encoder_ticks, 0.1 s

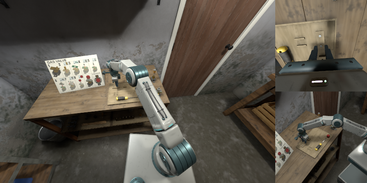R joints -30 61 13 54 -13 66 -59, 614 399 53, 0 -1 -100, 98 19 0, 24. Torso joints 524. Camera 1 156 691, 64 4 -77, 7 -100 0
1704,2741,2194,2667,1904,2797,1373,24,524

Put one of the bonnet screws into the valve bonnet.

1703,2743,2194,2671,1904,2792,1375,24,524
